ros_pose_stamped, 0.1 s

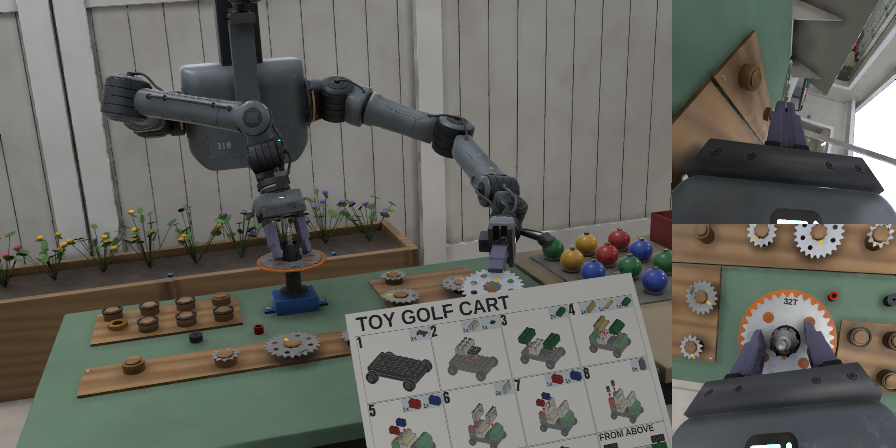R 591 16 122, 46 12 -88, 26 -97 0, 55. L 745 394 79, 81 -51 -29, 24 -16 96, 1. Base. Camera 1991 -169 581, -94 19 -28, 21 97 -6
right_pose: {position: {x: 0.5910, y: 0.0159, z: 0.1217}, orientation: {x: -0.961, y: -0.127, z: -0.244, w: 0.031}}
right_gripper: {position: 0.0546}
left_pose: {position: {x: 0.7449, y: 0.3943, z: 0.0788}, orientation: {x: 0.704, y: 0.385, z: 0.291, w: 0.521}}
left_gripper: {position: 0.0014}
base: {forward: 0.0000, left: 0.0000, turn_left: 0.000}

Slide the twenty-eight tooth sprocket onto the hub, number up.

right_pose: {position: {x: 0.5912, y: 0.0157, z: 0.1215}, orientation: {x: -0.961, y: -0.127, z: -0.244, w: 0.031}}
right_gripper: {position: 0.0548}
left_pose: {position: {x: 0.7289, y: 0.3557, z: 0.1020}, orientation: {x: 0.651, y: 0.432, z: 0.352, w: 0.515}}
left_gripper: {position: 0.0000}
